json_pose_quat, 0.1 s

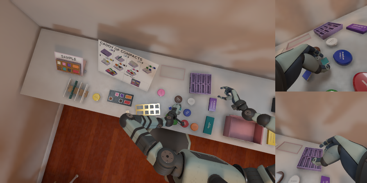R 507 -94 236, 10 66 -75, 99 -16 -1, 28, tips 13 11 104, 13 68 105, 5 36 63, -8 34 55. L 358 86 28, 2 -50 -87, -100 -3 -1, 19, tips 13 -17 104, 13 -61 105, 5 -37 62, -8 -34 55. Base. Camera 278 388 1239, 12 3 -99, 22 -98 -1
{"right": {"position": [0.507, -0.094, 0.236], "rotation": [0.235, -0.714, -0.602, -0.268], "gripper": 0.028, "thumb": [0.013, 0.011, 0.104], "index": [0.013, 0.068, 0.105], "middle": [0.005, 0.036, 0.063], "ring": [-0.008, 0.034, 0.055]}, "left": {"position": [0.358, 0.086, 0.028], "rotation": [0.176, 0.692, -0.674, 0.189], "gripper": 0.019, "thumb": [0.013, -0.017, 0.104], "index": [0.013, -0.061, 0.105], "middle": [0.005, -0.037, 0.062], "ring": [-0.008, -0.034, 0.055]}, "base": [0.000, 0.000, 0.000]}

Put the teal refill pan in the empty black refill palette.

{"right": {"position": [0.507, -0.094, 0.235], "index": [0.013, 0.067, 0.105]}, "left": {"position": [0.364, 0.086, 0.017], "rotation": [0.174, 0.701, -0.665, 0.191], "gripper": 0.016, "thumb": [0.013, -0.018, 0.104], "middle": [0.005, -0.036, 0.062]}}
